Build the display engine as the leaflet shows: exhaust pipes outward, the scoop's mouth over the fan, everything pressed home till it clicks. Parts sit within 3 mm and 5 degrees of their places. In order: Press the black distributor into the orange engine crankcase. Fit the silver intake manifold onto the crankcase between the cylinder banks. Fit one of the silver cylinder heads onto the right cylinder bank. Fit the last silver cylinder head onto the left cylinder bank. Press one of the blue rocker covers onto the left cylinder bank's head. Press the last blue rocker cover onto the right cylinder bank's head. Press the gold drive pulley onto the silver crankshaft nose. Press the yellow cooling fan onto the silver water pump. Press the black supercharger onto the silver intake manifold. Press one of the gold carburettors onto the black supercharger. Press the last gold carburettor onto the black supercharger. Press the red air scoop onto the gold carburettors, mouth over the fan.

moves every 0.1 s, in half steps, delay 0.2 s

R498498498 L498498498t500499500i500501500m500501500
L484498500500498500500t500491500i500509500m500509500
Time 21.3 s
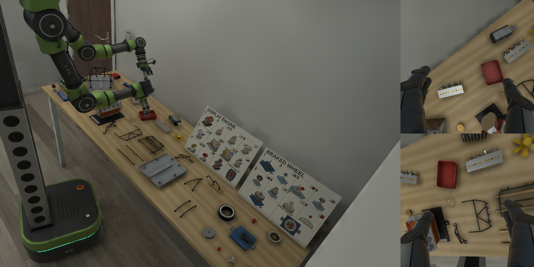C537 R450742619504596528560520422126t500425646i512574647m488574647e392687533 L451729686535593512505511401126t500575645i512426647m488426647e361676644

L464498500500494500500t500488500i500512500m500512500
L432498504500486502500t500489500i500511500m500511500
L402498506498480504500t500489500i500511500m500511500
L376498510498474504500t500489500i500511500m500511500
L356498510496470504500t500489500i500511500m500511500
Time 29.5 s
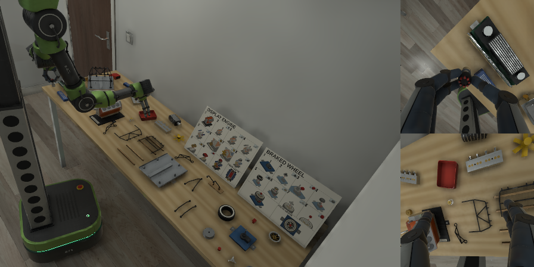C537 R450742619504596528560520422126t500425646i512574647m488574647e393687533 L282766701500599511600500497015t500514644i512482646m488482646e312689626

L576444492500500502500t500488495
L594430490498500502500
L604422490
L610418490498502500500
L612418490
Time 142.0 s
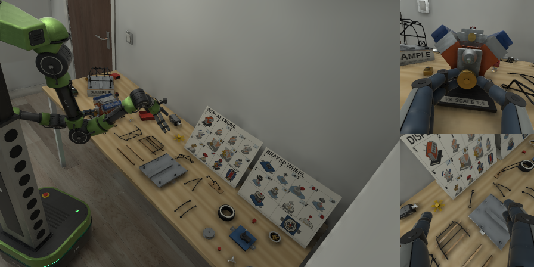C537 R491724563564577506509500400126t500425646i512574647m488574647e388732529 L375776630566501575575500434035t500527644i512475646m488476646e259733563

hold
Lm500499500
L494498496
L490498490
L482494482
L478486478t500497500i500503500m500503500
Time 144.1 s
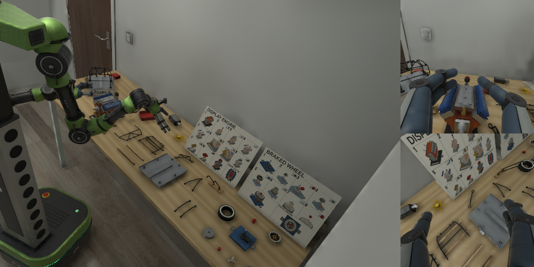C537 R491724563564577506509500400126t500425646i512574647m488574647e388732529 L374726629566501575575500434037t500528645i512474646m488474646e248730558

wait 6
B500498499
B501494498
L500500498 B501487495
B502480493
B502473490
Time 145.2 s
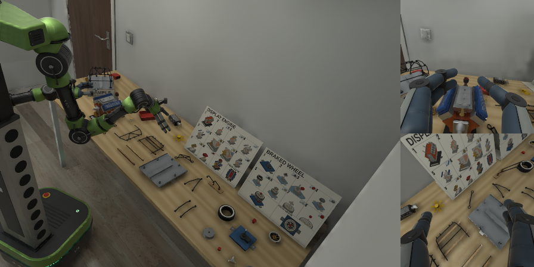C537 R493723561564576506508500400126t500425646i512574647m488574647e391732528 L377726628567500574574500433037t500528645i512474646m488474646e251730557

B503466487
B503460485
L502498496 B503454483
B503449481
B504445479
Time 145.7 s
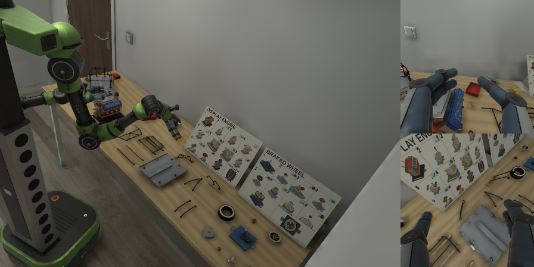C537 R510724549564577503504500400126t500425646i512574647m488574647e404732521 L396726620570501572572500430037t500528645i512474646m488474646e265730555

B505441477
B505437476
B504434475
B504432475
B505431474
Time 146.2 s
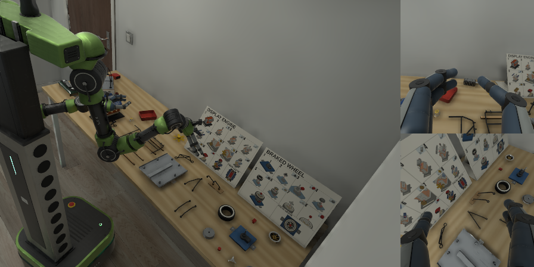C537 R540724522564577498496500400126t500425646i512574647m488574647e431732504 L433726602575501566566500425037t500528645i512474646m488474646e295730549

B505430473
B504430473
B504431474
B505433475
B505435475
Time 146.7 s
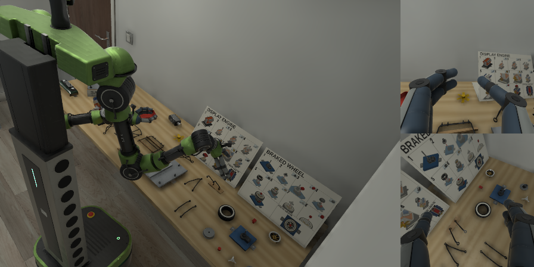C537 R576724483563577491486500401126t500425646i512574647m488574647e468732474 L478726574582501557557500418037t500528645i512474646m488474646e338730535

B505437476
B504441478
B504446480
B503451481
B503456483
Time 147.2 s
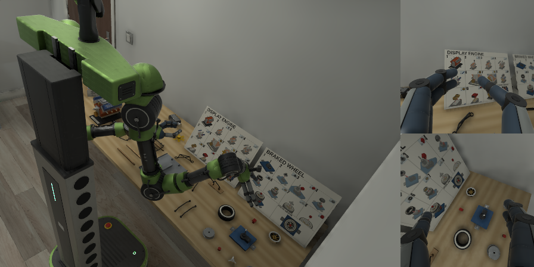C537 R602724450562577486477500403126t500425646i512574647m488574647e493732451 L512726549587501550550500413037t500528645i512474646m488474646e369730522

B503461486
B503468488
B502474490
B501481493
B501488496
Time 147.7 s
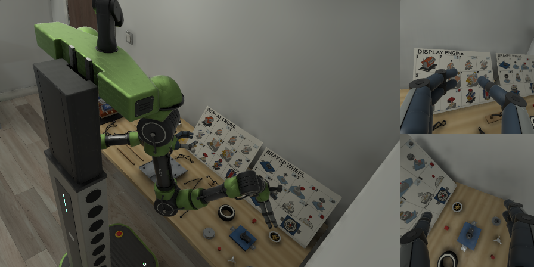C537 R614724430562577483473500404126t500425646i512574647m488574647e505732437 L529726534589501546546500411037t500528645i512474646m488474646e384730514

hold
hold
hold
L494504510512502500500
L494510520524502502500
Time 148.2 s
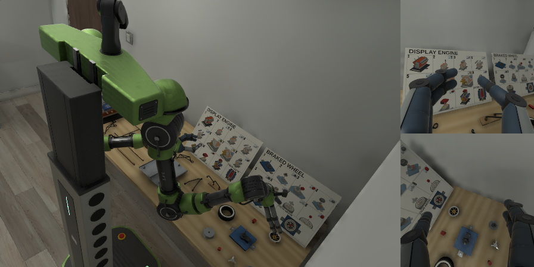C537 R617724426562577482472500404126t500425646i512574647m488574647e509732433 L533726530589501545545500411037t500528645i512474646m488474646e389730511

L490520536542504504500
L486524548556504506500
L482530560568508508500
L478532566576510510500
L478532568578512512500
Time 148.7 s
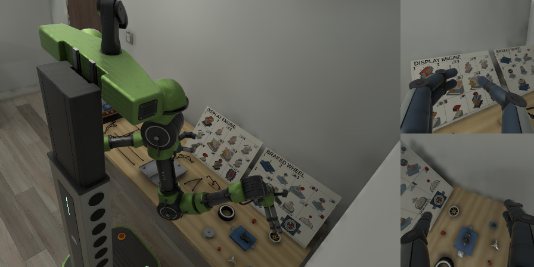C537 R617724426562577482472500404126t500425646i512574647m488574647e509732433 L531730538591490541542530414037t500528645i512474646m488474646e390730507

L480530566580512514500
L482528564580514518500
L482528564580514520500
L482528564578516524500
L482528564576518526500
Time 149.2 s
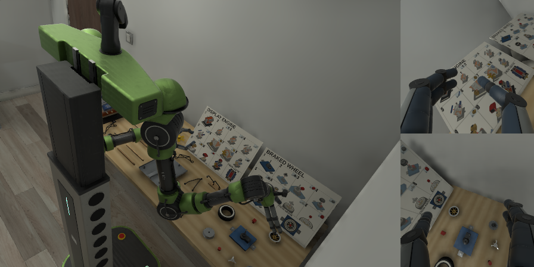C537 R617724426562577482472500404126t500425646i512574647m488574647e509732433 L527737552596481521528578444037t500528645i512474646m488474646e397731503

L480524564574518530500
L480524562572520534500
L482522562570520538500
L484522562570522540500
L484522562566524544500
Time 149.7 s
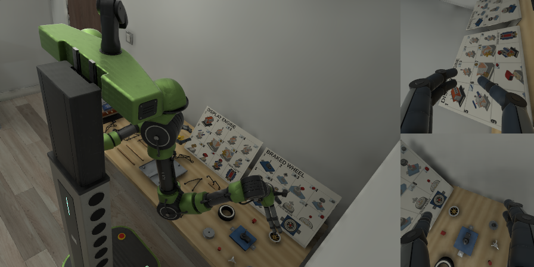C537 R617724426562577482472500404126t500425646i512574647m488574647e509732433 L524743564600495501505599489037t500528645i512474646m488474646e405732505

L484522562564524546500
L482522564560524552500
L484522564556524554500
L484522564552524560500
L486524564548524564500
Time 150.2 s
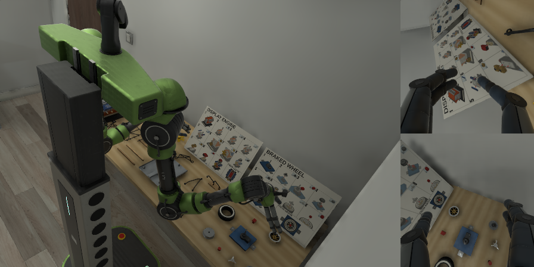C537 R617724426562577482472500404126t500425646i512574647m488574647e509732433 L521749578594532488474588539037t500528645i512474646m488474646e414733514

L486524566544524568500
L486526568538524570500
L486530570534522572500
L486534572528518576500
L486540574522516580500
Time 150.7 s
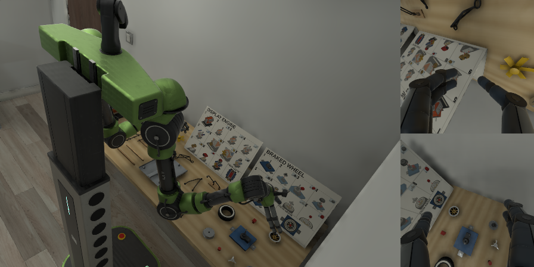C537 R617724426562577482472500404126t500425646i512574647m488574647e509732433 L517756593564576491450550571037t500528645i512474646m488474646e428731527

L486542576516512580500
L488546568510510572500
L490546556506506558500
L492540534504502536500
L494530516502500518500
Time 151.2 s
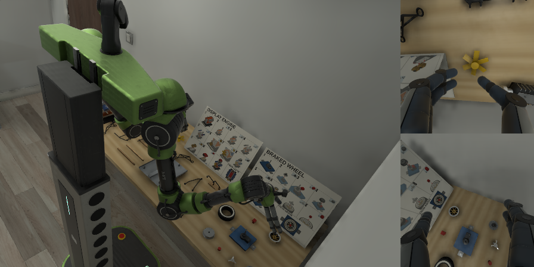C537 R617724426562577482472500404126t500425646i512574647m488574647e509732433 L513767610508600499442506581037t500528645i512474646m488474646e451721543

L496518504502500506500
hold
hold
L498502500
hold
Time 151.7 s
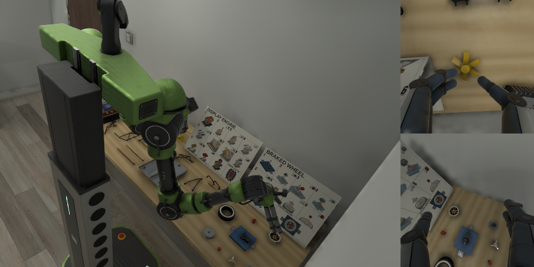C537 R617724426562577482472500404126t500425646i512574647m488574647e509732433 L512771612500600500442500582037t500528645i512474646m488474646e454718545

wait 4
L498498498
hold
hold
L498508498
L500516496
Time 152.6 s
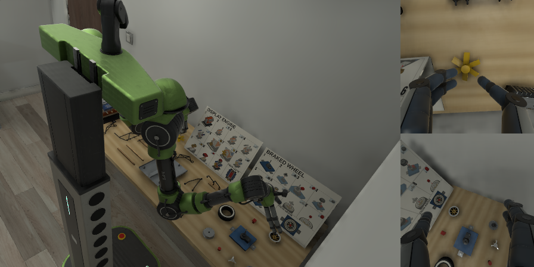C537 R617724426562577482472500404126t500425646i512574647m488574647e509732433 L512771612500600500442500582037t500528645i512474646m488474646e454718545

L500528496
L500534496
L498538498
L498538498
L498532498
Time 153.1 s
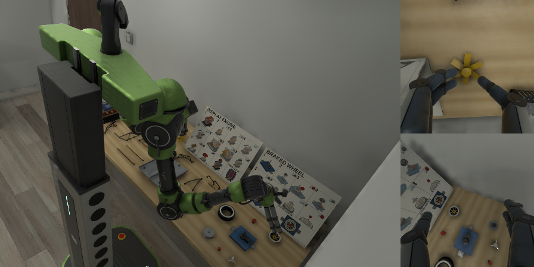C537 R617724426562577482472500404126t500425646i512574647m488574647e509732433 L513777611500600500442500582037t500528645i512474646m488474646e454718545

L498526498t500497500i500502500m500502500
L498518500m500503500
L498512500m500502500
L498506500t500495499i500504499m500504499
Lt500501500i500499500m500499500
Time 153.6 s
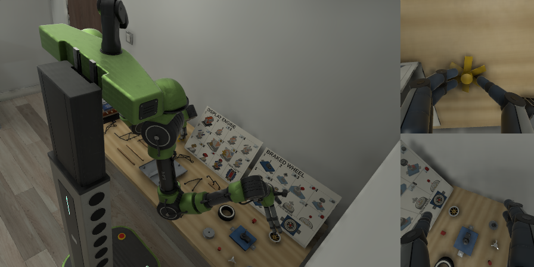C537 R617724426562577482472500404126t500425646i512574647m488574647e509732433 L513783611500600500442500582032t500525645i512476646m488476646e454718545

Lt500501501i500500501m500500501
Lt500498501i500502501m500503501
Li500509501m500506501
Lt500495500i500505500m500505500
Lt500495500i500505500m500506500
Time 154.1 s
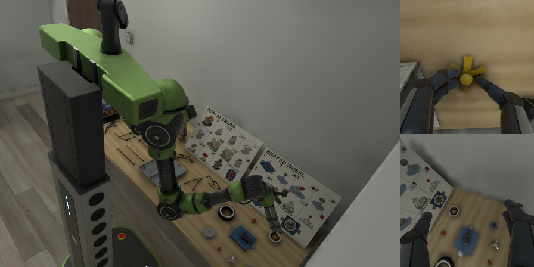C537 R617724426562577482472500404126t500425646i512574647m488574647e509732433 L513783611500600500442500582027t500523646i512479647m488479647e454718545

Lt500495500i500503500m500505500
Lt500496499i500503499m500504499
Lt500490496i500508497m500509497
Lt500484493i500512495m500512495
Lt500484493i500511496m500513495
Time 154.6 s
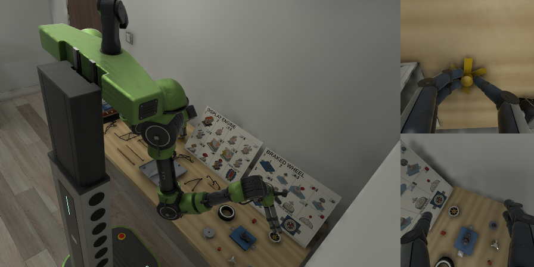C537 R617724426562577482472500404126t500425646i512574647m488574647e509732433 L513783611500600500442500582016t500518645i512486646m488484647e454718545

L498494500t500487495i500506498m500512496
L498488500t500490496i500503499m500511496
L498476500t500491497i500502500
L498466500
L498460500
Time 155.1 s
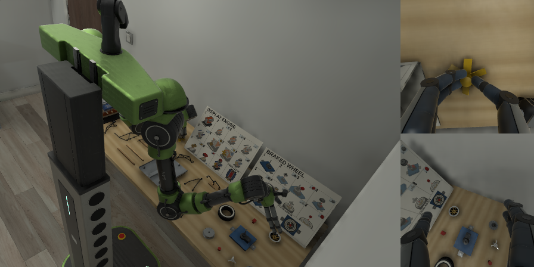C537 R617724426562577482472500404126t500425646i512574647m488574647e509732433 L513782611500600500442500582011t500515644i512491644m488484646e454718545

L498458500i500503499m500511497
L498464500
L498472498t500492497m500510497
L498482498
Lt500493498
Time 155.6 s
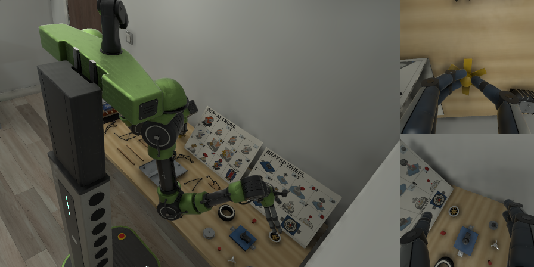C537 R617724426562577482472500404126t500425646i512574647m488574647e509732433 L513774611500600500442500582011t500516644i512490645m488484647e454719544

Li500502500
Lt500494498m500509497
hold
L494498500t500496499i500501500m500506498
L480486498500498496500t500498500m500502500
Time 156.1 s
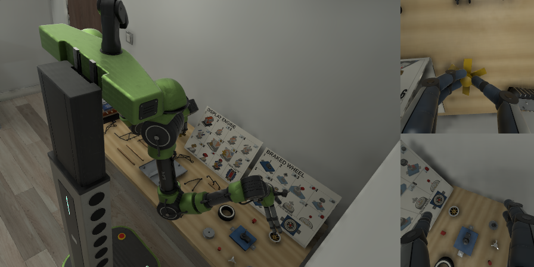C537 R617724426562577482472500404126t500425646i512574647m488574647e509732433 L513773611500600500442500582012t500516645i512490645m488484647e454719544

L460476494500494492500t500500501i500495501
L428468490498488482500i500494502
L398466484498482472500t500499500i500493501m500503499
L370464480496474462500t500498500i500496501m500504499
L354464476496470456500i500499500
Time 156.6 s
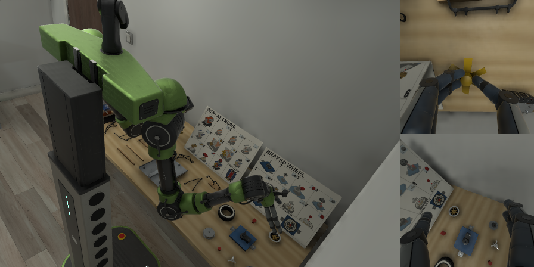C537 R617724426562577482472500404126t500425646i512574647m488574647e509732433 L503768610510600500438506578016t500517646i512485647m488483647e444724540

L344466476494466450500t500497499i500501500m500504499
L342470476494464448500m500504499
L342474478494462446500m500505499
L342478480494462446500t500497499i500501500m500505498
L340482484496462444500m500506498
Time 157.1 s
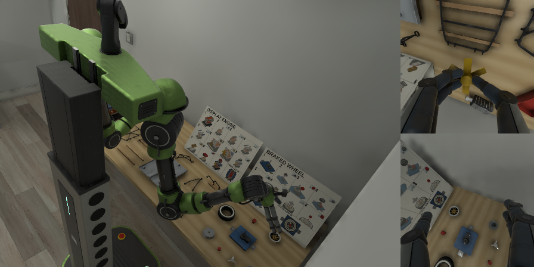C537 R617724426562577482472500404126t500425646i512574647m488574647e509732433 L471761605545589503428535560016t500517646i512485647m488483647e418733521

L340486488496460442500t500496499
L340490492496460442500m500506498
L340494494494458442500
L340500498494458442500t500496498m500507497
L340504502494460442500
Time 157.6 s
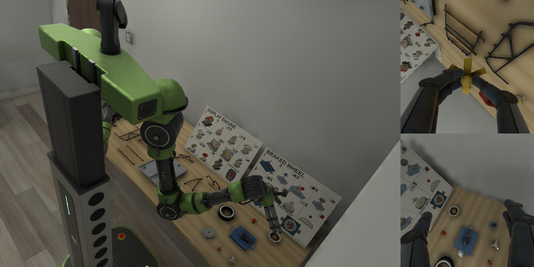C537 R617724426562577482472500404126t500425646i512574647m488574647e509732433 L437757603576562518436567537015t500517646i512485647m488484647e415733503

L340508506496460442500
L340510508496460442500
L342514514494460444500t500495499m500507498
L344518520494462446500
L348524528494464448500m500508498
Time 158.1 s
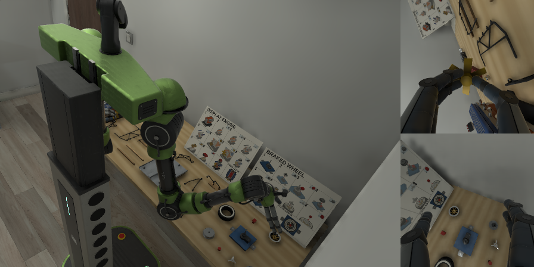C537 R617724426562577482472500404126t500425646i512574647m488574647e509732433 L402758605587526542464592518015t500517645i512485647m488484647e415733512

L352530534496466450500t500495498m500508497
L360534546496468454500m500509497
L376534554496472460500t500494498
L416526554496478470500
L460518548496486480500
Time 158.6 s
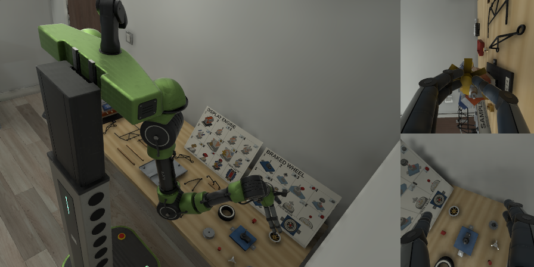C537 R617724426562577482472500404126t500425646i512574647m488574647e509732433 L373763612579498561494599510015t500516646i512485647m488484647e400732524

L494508536m500510497
L510502524498496498500
L512500512m500510496
L508500504
hold
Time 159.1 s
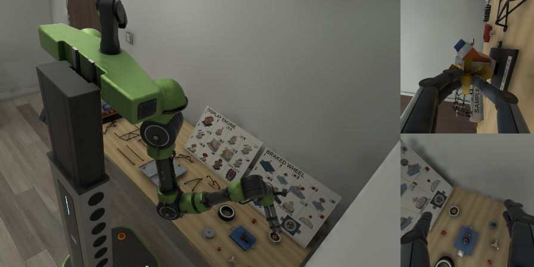C537 R617724426562577482472500404126t500425646i512574647m488574647e509732433 L367766622573490568505600508015t500516646i512485647m488484647e390729532

Lt500493498m500510496
hold
hold
Lm500511496
hold
L502498498
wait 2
Lt500492497m500512496
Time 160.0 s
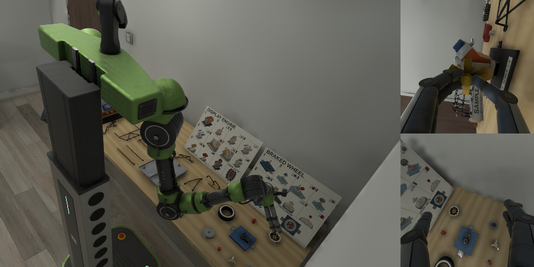C537 R617724426562577482472500404126t500425646i512574647m488574647e509732433 L367766622573491568505600508014t500516646i512485647m488485647e391729532

hold
hold
hold
hold
L502500500
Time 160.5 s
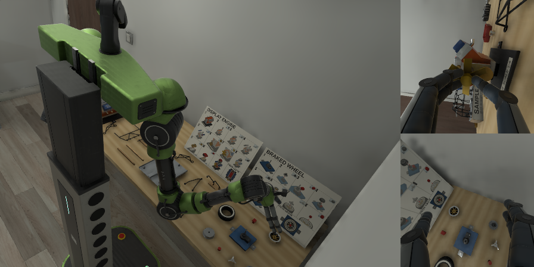C537 R617724426562577482472500404126t500425646i512574647m488574647e509732433 L367766622573491568505600508014t500516646i512485647m488484647e391729531

L502502502
L504502504m500513496
L504500504m500513495
hold
L504498502m500514495
L506500506t500492497
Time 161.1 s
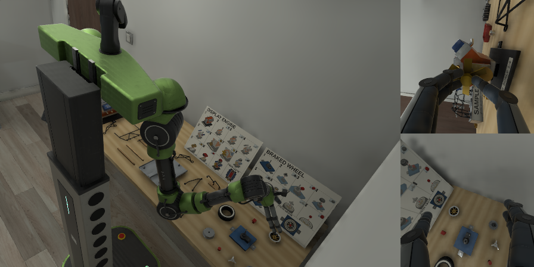C537 R617724426562577482472500404126t500425646i512574647m488574647e509732433 L368767623573491568505600508014t500516646i512485647m488485647e391729532

L510500508
L510500510
L510498508
Lm500514494
hold
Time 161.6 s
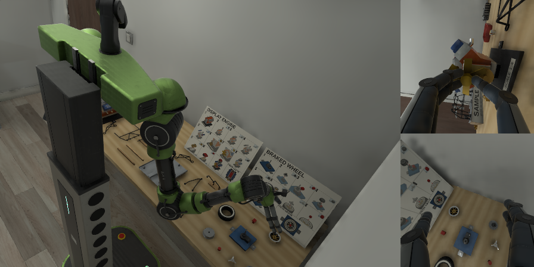C537 R617724426562577482472500404126t500425646i512574647m488574647e509732433 L370767624573491568505600508014t500516645i512485647m488484647e392729532

Lt500492498m500515494
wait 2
L506498506
L510498510
L514498514
L518498516
L518498518m500516494
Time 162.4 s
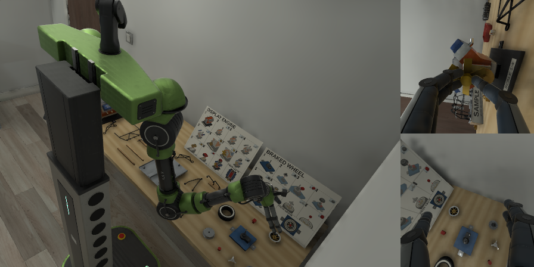C537 R616724426562577482472500404126t500425646i512574647m488574647e509732433 L370767625573491568505600508014t500516646i512485647m488485647e392729532

L520498520t500492498
hold
Lt500492498
L518498520m500517494
hold
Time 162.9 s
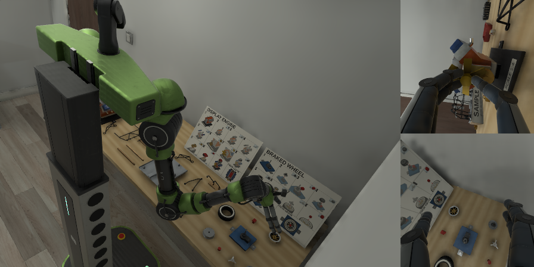C537 R616723425562576482472501404126t500425646i512574647m488574647e509732433 L370767625572491568505600508014t500515645i512485647m488484646e392729532

hold
L508498510m500518494
L500498500
L496498496
L494498494m500518493
Lt500492498
hold
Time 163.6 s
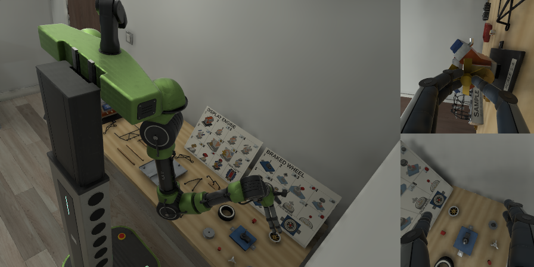C537 R617724426562577482471500404126t500425646i512574647m488574647e509732433 L370767625573491568505600508014t500516646i512485647m488485647e392729532

hold
hold
L500500498t500495497i500497500m500515493
L502500500m500514493
Lt500503498i500491500m500507494
